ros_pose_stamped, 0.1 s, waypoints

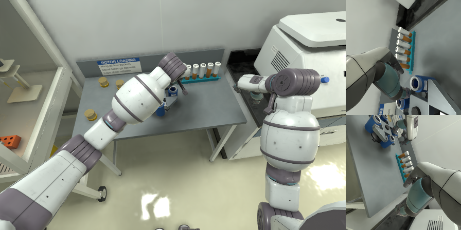R 590 -361 968, 27 -33 -90, 77 63 0, 40, tips 22 17 153, 22 99 154, 9 54 93. L 751 -50 916, 34 35 -87, -70 71 1, 32, tips 21 -21 153, 22 -93 155, 9 -54 91. Base. Camera 141 -3 1500, 56 -4 -83, -6 -100 0
right_pose: {position: {x: 0.5897, y: -0.3609, z: 0.9675}, orientation: {x: 0.417, y: 0.882, z: -0.093, w: 0.199}}
right_gripper: {position: 0.0399}
right_thumb: {thumb_x: 0.0219, thumb_y: 0.0166, thumb_z: 0.1533}
right_index: {index_x: 0.0216, index_y: 0.0994, index_z: 0.1545}
right_middle: {middle_x: 0.0088, middle_y: 0.0545, middle_z: 0.0930}
left_pose: {position: {x: 0.7510, y: -0.0501, z: 0.9157}, orientation: {x: -0.366, y: 0.896, z: 0.099, w: 0.231}}
left_gripper: {position: 0.0316}
left_thumb: {thumb_x: 0.0210, thumb_y: -0.0215, thumb_z: 0.1533}
left_index: {index_x: 0.0215, index_y: -0.0929, index_z: 0.1548}
left_middle: {middle_x: 0.0088, middle_y: -0.0541, middle_z: 0.0911}
base: {forward: 0.0000, left: 0.0000, turn_left: 0.000}

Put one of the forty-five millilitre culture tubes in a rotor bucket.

right_pose: {position: {x: 0.5905, y: -0.3616, z: 0.9662}, orientation: {x: 0.417, y: 0.882, z: -0.092, w: 0.199}}
right_gripper: {position: 0.0401}
right_thumb: {thumb_x: 0.0217, thumb_y: 0.0161, thumb_z: 0.1525}
right_index: {index_x: 0.0216, index_y: 0.0996, index_z: 0.1545}
right_middle: {middle_x: 0.0088, middle_y: 0.0544, middle_z: 0.0926}
left_pose: {position: {x: 0.8063, y: -0.0702, z: 0.9247}, orientation: {x: -0.406, y: 0.878, z: 0.107, w: 0.230}}
left_gripper: {position: 0.0255}
left_thumb: {thumb_x: 0.0210, thumb_y: -0.0235, thumb_z: 0.1533}
left_index: {index_x: 0.0215, index_y: -0.0914, index_z: 0.1548}
left_middle: {middle_x: 0.0088, middle_y: -0.0545, middle_z: 0.0931}
base: {forward: 0.0004, left: 0.0002, turn_left: -0.001}
